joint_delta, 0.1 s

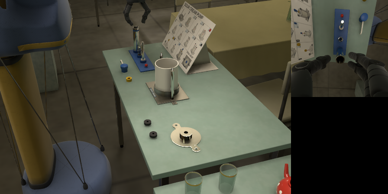R joints 103 -9 -106 104 -69 8 15, 519 283 213, -1 0 -100, -99 -14 1, 51, tips 0 -38 177, 15 36 178, -15 36 178. Torso joints 784. Base. Camera 336 -1520 876, 10 83 -55, 99 -14 -3

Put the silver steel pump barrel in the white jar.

R492487497487503492500501t500500500i500500500m500500500 B500500500
